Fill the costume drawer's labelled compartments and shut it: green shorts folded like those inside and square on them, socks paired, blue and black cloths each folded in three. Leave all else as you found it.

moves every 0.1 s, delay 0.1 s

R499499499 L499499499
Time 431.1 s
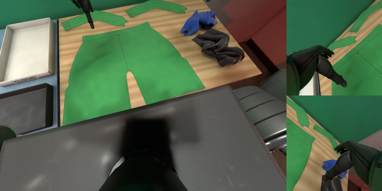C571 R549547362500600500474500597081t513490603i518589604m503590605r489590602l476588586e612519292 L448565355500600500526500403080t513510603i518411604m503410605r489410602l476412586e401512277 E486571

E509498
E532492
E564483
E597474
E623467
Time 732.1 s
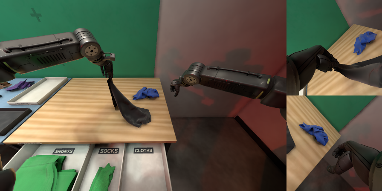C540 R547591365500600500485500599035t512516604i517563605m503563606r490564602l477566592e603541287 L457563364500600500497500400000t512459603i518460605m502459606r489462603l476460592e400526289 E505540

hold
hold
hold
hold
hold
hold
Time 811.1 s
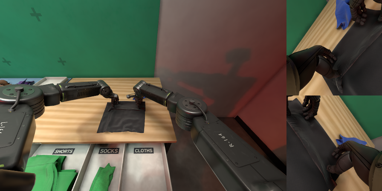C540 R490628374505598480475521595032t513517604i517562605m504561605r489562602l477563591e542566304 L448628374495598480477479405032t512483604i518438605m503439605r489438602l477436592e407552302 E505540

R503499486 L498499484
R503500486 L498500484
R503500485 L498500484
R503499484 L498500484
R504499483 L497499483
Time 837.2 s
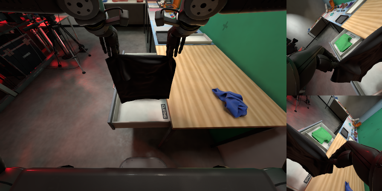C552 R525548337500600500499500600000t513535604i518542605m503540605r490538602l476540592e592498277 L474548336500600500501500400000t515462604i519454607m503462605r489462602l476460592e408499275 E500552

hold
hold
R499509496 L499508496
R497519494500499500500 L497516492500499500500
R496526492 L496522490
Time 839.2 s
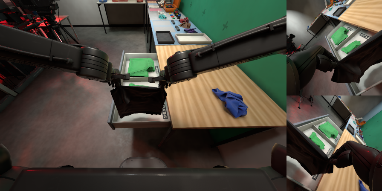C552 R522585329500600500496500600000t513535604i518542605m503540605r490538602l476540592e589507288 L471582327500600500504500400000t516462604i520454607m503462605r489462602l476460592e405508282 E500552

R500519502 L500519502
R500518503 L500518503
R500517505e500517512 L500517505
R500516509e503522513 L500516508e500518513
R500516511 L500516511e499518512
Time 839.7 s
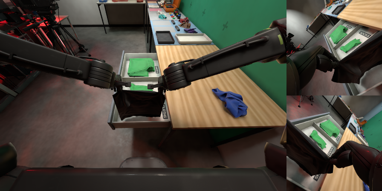C552 R522594331500600500496500600000t513535604i518542605m503540605r490538602l476540592e588512293 L471590329500600500503500400000t516462604i520454607m503462605r489462602l476460592e406512286 E500552

R500516512 L500516512e501517512
R500516511 L500516512e503514511
R500515512 L500515512e501518511
R500516513e500520509 L500516513e499522511
R499516515e503525510 L499517515e500521510
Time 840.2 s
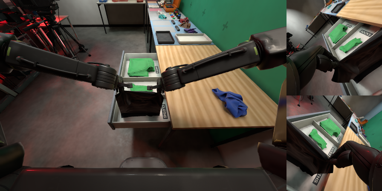C552 R522601336500600500497500600000t513535604i518542605m503540605r490538602l476540592e587519298 L471597334500600500504500400000t516462604i520454607m503462605r489462602l476460592e406520291 E500552

R500517516 L499517516
R500517516 L500516516
R500517516 L500516515e503518509
R499517516 L499517515e501524509
R499517516 L499517516
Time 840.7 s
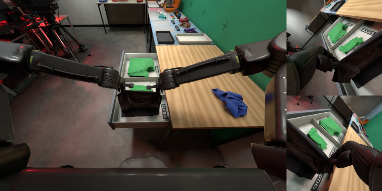C552 R521609344500600500497500600000t513535604i518542605m503540605r490538602l476540592e587528302 L471606342500600500503500400000t516462604i520453607m503462605r489462602l476460592e407527296 E500552

R499516516e497519507 L499517516
R500516516e501523506 L500517516
R500517515 L500517516
R501517516 L500517516
R500517516 L499517516
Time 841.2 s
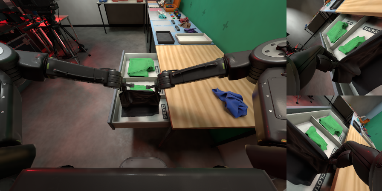C552 R521618352500600499497501600000t513535604i518542605m503540605r490538602l476540592e585536305 L470614350500600500504500400000t516462604i520453607m503462605r489462602l476460592e408535299 E500552

R500517516 L499516516
R499517516 L500516516
R500517516 L500517516
R500516515 L500516515
R500510510 L500511509
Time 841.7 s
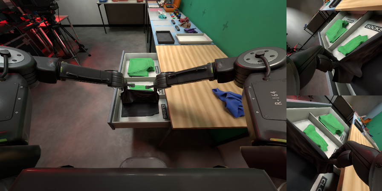C552 R521626360500600499496501600000t513535604i518542605m503540605r490538602l476540592e582543307 L470622358500600500504500400000t516462604i520453607m503462605r489462602l476460592e412541302 E500552

hold
hold
hold
hold
hold
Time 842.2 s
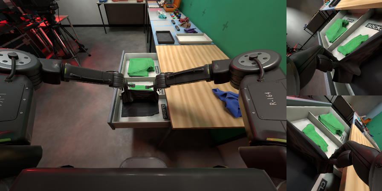C552 R521628362500600500496500600000t513535604i518542605m503540605r490538602l476540592e580545308 L470624359500600500504500400000t516462604i520453607m503462605r489462602l476460592e413543303 E500552

hold
R500500499 L499499500
hold
hold
hold
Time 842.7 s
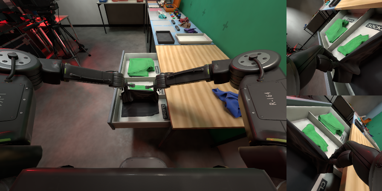C552 R521628362500600500496500600000t513535604i518542605m503540605r490538602l476540592e580545308 L470624360500600500504500400000t516462604i520453607m503462605r489462602l476460592e413543303 E500552

R500499500
hold
hold
hold
hold
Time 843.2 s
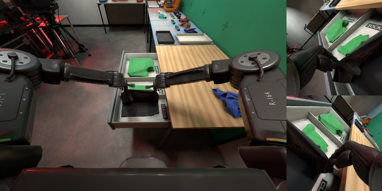C552 R521628362500600500497500600000t513535604i518542605m503540605r490538602l476540592e580545308 L470624360500600500504500400000t516462604i520453607m503462605r489462602l476460592e413543303 E500552

hold
hold
hold
hold
hold
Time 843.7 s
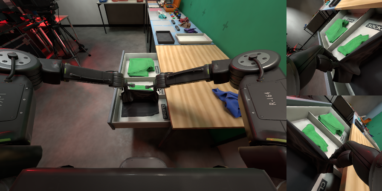C552 R521628362500600500497500600000t513535604i518542605m503540605r490538602l476540592e580545308 L470624360500600500504500400000t516462604i520453607m503462605r489462602l476460592e413543303 E500552

hold
hold
hold
hold
hold
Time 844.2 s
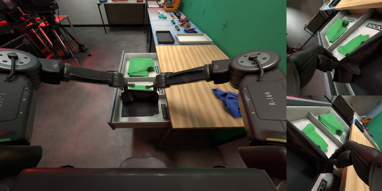C552 R521628362500600500497500600000t513535604i518542605m503540605r490538602l476540592e580545308 L470624360500600500504500400000t516462604i520453607m503462605r489462602l476460592e413543303 E500552

hold
hold
R500502500502500500500 L500505500501500500500
R500504501503499500500 L500511501503500500500
R500505501504499501500 L500515502504500500500
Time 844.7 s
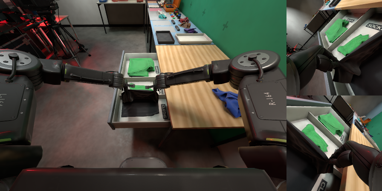C552 R521628362500600501496499600000t513535604i518542605m503540605r490538602l476540592e580545308 L470625360500600501504501400000t516462604i520453607m503462605r489462602l476460592e413543303 E500552

R500506501504500501500 L500515501504500500500
R500508497e498506501 L501514497503500500500e500516501
R500510493e497506501 L501513493e498516501
R500511488500500500500 L500511488500500500500e498514500
R501510485499500500500 L500510485499500500500
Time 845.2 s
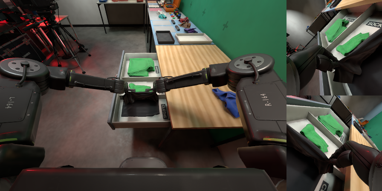C552 R520631362499600505496495600000t513535604i518542605m503540605r490538602l476540592e580548308 L470631360500600505504505400000t516462604i520453607m503462605r489462602l476460592e413549303 E500552

R501510483498500500500 L500509483498500500500
R501509483497500500500e505509499 L501509483497500500500
R501509483497500500500e507514497 L501509484497500500500
R501509483497500500500e507513497 L501510483497500500500
R501510484497500500500e504511498 L500510484497500500500
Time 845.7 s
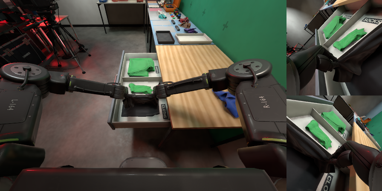C552 R521637354500600501497499600000t513535604i518542605m503540605r490538602l476540592e582552308 L470637352500600501504501400000t516462604i520453607m503462605r489462602l476460592e411553303 E500552

R500511485497499500500 L500511484497500500500
R500512485497499500500 L500512485497500500500
R500513485497500500500 L500513485497500500500
R501513485497500500500 L500513485497500500500
R501512486 L501512486497500500500
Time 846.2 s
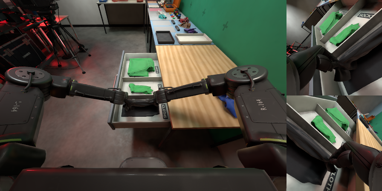C552 R521643347500600497496503600000t513535604i518542605m503540605r490538602l476540592e584556307 L470642345500600497504497400000t516462604i520453607m503462605r489462602l476460592e411556302 E500552

R501512485498500499500 L501512485497500500500
R501512485497500499500 L501512485497500500500
R500513486497500500500 L500512486
R500513487497500500500 L500513487498500500500
R500514488497500500500e497507500 L500514488497500500500e502506501
